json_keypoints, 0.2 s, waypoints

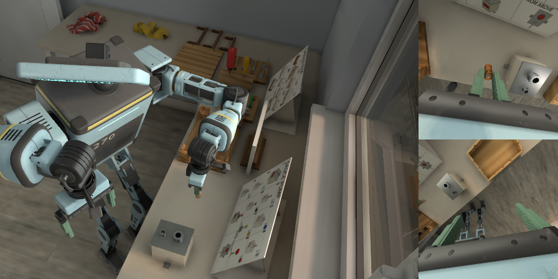R 450 -309 454, 0 0 -100, 0 -100 0, 110. L 466 78 201, 0 1 -100, 44 -90 -1, 17. Base. Camera 935 -489 1234, -42 54 -72, 74 67 7
{"right": {"points": [450.3, -309.2, 574.3, 450.2, -244.3, 454.2, 450.2, -374.3, 454.3]}, "left": {"points": [466.6, 77.3, 320.5, 474.4, 61.3, 200.4, 457.9, 94.7, 200.7]}, "base": [0.0, 0.0, 0.000]}

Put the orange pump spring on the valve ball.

{"right": {"points": [450.0, -309.3, 575.1, 450.1, -244.3, 455.2, 450.2, -374.3, 455.1]}, "left": {"points": [487.8, 15.4, 320.5, 495.1, 1.4, 200.6, 481.3, 29.4, 200.5]}, "base": [0.0, -0.1, -0.001]}
